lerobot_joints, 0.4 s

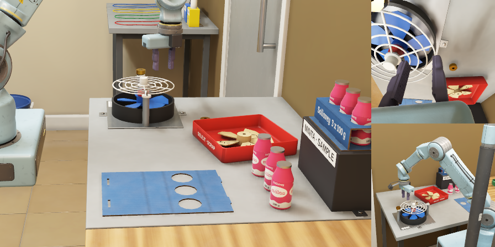R joints -45 39 -20 93 0 60 72, 522 293 134, -1 0 -100, 93 36 -1, 36. Torso joints 517. Base. Camera 319 -1387 572, 14 93 -34, 99 -14 4
{"j1.pos": -45.4, "j2.pos": 38.8, "j3.pos": -20.0, "j4.pos": 93.1, "j5.pos": 0.2, "j6.pos": 59.8, "j7.pos": 72.0, "grip.pos": 50, "t1.pos": 516.7, "forward.pos": 0.0, "left.pos": 0.0, "turn_left.pos": 0.0}

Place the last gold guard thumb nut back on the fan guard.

{"j1.pos": -28.8, "j2.pos": 40.1, "j3.pos": -6.6, "j4.pos": 89.7, "j5.pos": -10.3, "j6.pos": 59.5, "j7.pos": 26.2, "grip.pos": 50, "t1.pos": 516.7, "forward.pos": 0.0, "left.pos": -0.1, "turn_left.pos": 0.0}
